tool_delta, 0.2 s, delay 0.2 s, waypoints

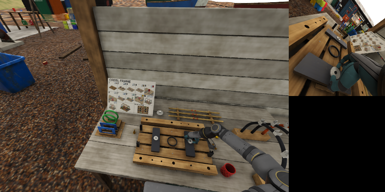R 309 753 407, -1 100 0, -89 0 45, 16, tips 14 19 91, 14 58 92, 5 38 53. Base. Camera 814, 0 65 76, 100 0 0

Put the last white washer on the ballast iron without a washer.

R501500512500500500485t500504498i501494498m500500500 B500499500
